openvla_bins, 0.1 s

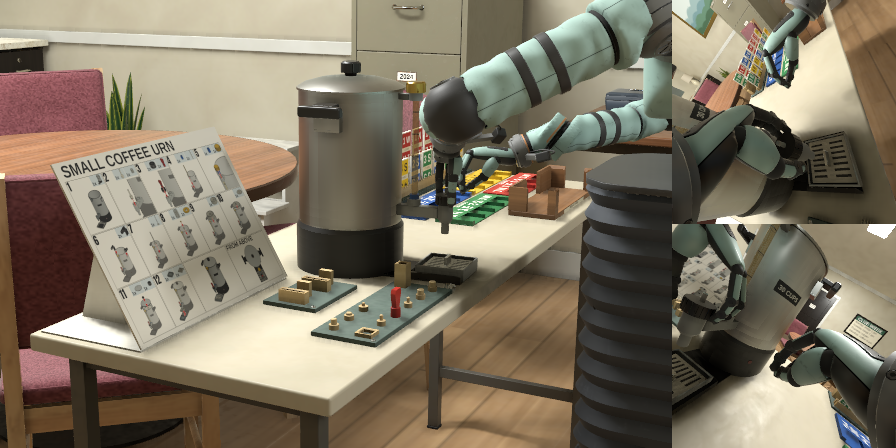R 244 -66 2007, -52 85 6, -84 -52 13, 0, tips 12 40 103, 21 40 101, 2 41 102. L 199 -47 1877, -1 98 21, 11 21 -97, 42, tips 13 -12 105, 21 -66 106, 6 -67 106. Base. Camera 548, 0 -97 -24

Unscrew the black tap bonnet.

128 128 128 128 128 128 0 128 128 128 128 128 128 128 128 128 127 128 128 128 169 138 110 128 126 128 128 130 128 128 130 128 128 128 128
